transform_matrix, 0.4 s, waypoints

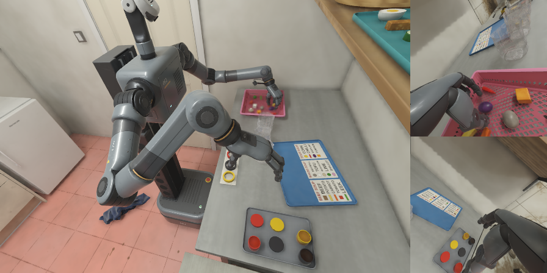R 500 -362 364, 1 0 -100, 100 8 1, 96, tips 17 -13 122, 29 106 123, 6 107 125, -18 107 121. L 582 386 38, 0 0 -100, -75 66 0, 27, tips 17 -17 124, 26 -76 125, 6 -44 75, -13 -40 66. Base. Camera 503 -676 780, -27 67 -69, 96 25 -13
right matrix: -0.085 0.996 0.010 0.500 0.996 0.085 0.005 -0.362 0.004 0.010 -1.000 0.364; gripper: 0.096; thumb: 0.017 -0.013 0.122; index: 0.029 0.106 0.123; middle: 0.006 0.107 0.125; ring: -0.018 0.107 0.121
left matrix: -0.663 -0.749 -0.004 0.582 -0.749 0.663 -0.003 0.386 0.005 0.001 -1.000 0.038; gripper: 0.027; thumb: 0.017 -0.017 0.124; index: 0.026 -0.076 0.125; middle: 0.006 -0.044 0.075; ring: -0.013 -0.040 0.066
base: 0.000 0.000 0.000

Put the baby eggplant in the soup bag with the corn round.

left matrix: -0.662 -0.749 -0.002 0.582 -0.749 0.662 -0.002 0.386 0.003 0.000 -1.000 0.022; gripper: 0.026; ring: -0.013 -0.040 0.067
